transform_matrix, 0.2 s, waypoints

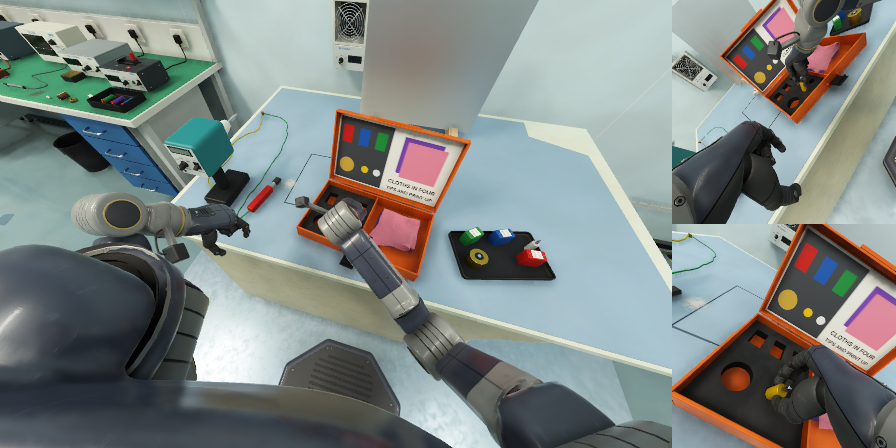R 485 117 60, 10 15 -98, 99 -14 8, 12, tips 15 31 124, 24 58 125, 7 59 126, -10 42 56, -22 41 51. L 298 339 142, 0 0 -100, -90 43 0, 33, tips 15 -14 124, 15 -80 126, 7 -44 74, -10 -40 66, -22 -39 59. Base. Camera 100 21 615, 55 16 -82, 28 -96 0
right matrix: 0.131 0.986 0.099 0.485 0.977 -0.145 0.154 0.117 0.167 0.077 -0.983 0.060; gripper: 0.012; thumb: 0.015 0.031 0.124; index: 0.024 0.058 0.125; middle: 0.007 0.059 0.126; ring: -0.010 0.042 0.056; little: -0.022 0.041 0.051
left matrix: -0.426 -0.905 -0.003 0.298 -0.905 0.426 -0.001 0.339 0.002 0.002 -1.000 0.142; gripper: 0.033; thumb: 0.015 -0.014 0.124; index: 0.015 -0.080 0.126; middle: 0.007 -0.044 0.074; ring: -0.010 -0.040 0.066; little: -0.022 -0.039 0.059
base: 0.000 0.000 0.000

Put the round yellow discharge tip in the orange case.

right matrix: 0.137 0.989 0.050 0.487 0.984 -0.142 0.104 0.119 0.110 0.035 -0.993 0.054; gripper: 0.000; thumb: 0.016 0.042 0.121; index: 0.024 0.054 0.124; middle: 0.006 0.053 0.123; ring: -0.010 0.043 0.055; little: -0.022 0.041 0.050
left gripper: 0.034; middle: 0.007 -0.043 0.074; little: -0.021 -0.039 0.059
